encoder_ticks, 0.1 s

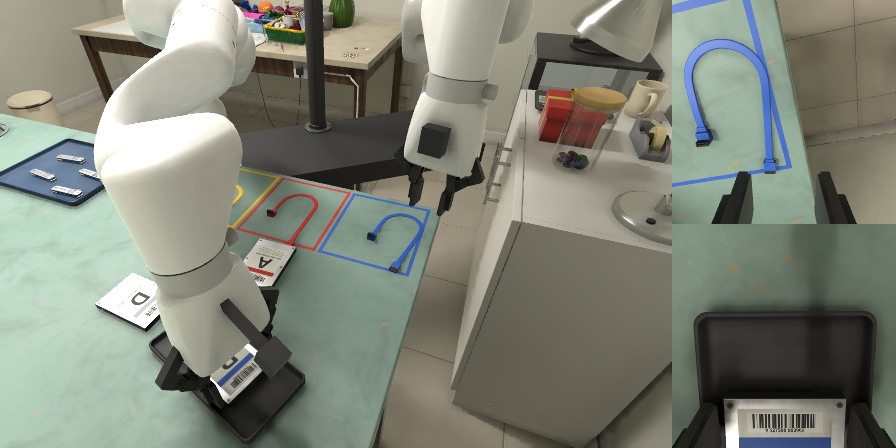R joints 13 53 -28 58 32 66 -48, 780 -327 29, 15 11 -98, 56 -83 0, 74. L joints 35 33 -8 74 8 66 156, 630 -4 115, 9 -10 -99, 77 64 0, 38. Camera 1057 -285 462, -74 22 -64, 29 96 -1
2197,2656,1730,2711,2408,2796,1497,74,2445,2424,1960,2888,2135,2801,3821,38

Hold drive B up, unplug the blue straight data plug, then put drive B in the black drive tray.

2213,2629,1701,2717,2417,2824,1495,79,2445,2424,1960,2889,2135,2801,3821,38
